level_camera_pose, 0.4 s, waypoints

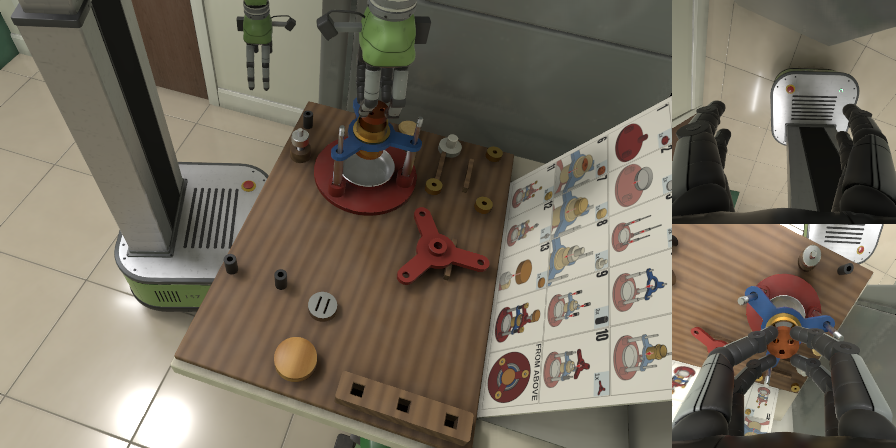R 88 493 575, 0 100 0, -9 0 100, 12, tips 19 -13 145, 18 15 146, -18 15 145, -18 -17 146. L -145 830 1087, 0 100 0, 2 0 -100, 126, tips 18 74 147, 18 -74 147, -18 -74 147, -18 74 147. Base. Camera 1526, 5 81 58, 100 -6 0
R522623394500600500491500600012t500500500i500500500m500500500r500500500 L464708522500600500502500400126t500500500i500500500m500500500r500500500 B500500500

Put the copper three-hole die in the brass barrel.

R522626394500600500491500600000t499508496i500486494m500488495r500514494
